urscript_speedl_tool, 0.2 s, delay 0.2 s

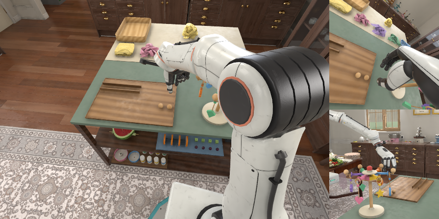R 42 595 621, 1 100 -3, 35 3 94, 41, tips 21 36 177, 34 98 178, 9 98 178, -14 57 94, -30 55 85. Base. Camera 1587, 0 79 61, 100 0 0

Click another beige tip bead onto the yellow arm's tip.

speedl(in_tool([0.086, -0.056, 0.204, -0.05, 0.03, 0.28]), a=5)
rq_move(178)
set_thumb([0.000, 0.000, 0.000])
set_index([0.000, 0.000, 0.000])
set_middle([0.000, 0.000, 0.000])
set_ring([0.000, 0.000, 0.000])
set_little([0.000, 0.000, 0.000])
set_base([0.000, 0.000, 0.00])
